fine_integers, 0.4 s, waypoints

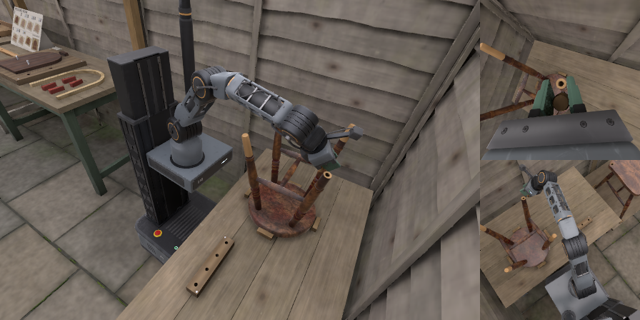R 657 -2 496, 46 53 -72, 59 -79 -20, 25. Base. Camera 735 -606 944, -41 64 -65, 81 58 6
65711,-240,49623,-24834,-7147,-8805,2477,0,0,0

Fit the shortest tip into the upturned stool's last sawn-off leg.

67920,2114,48565,-24836,-7146,-8791,0,7,0,4
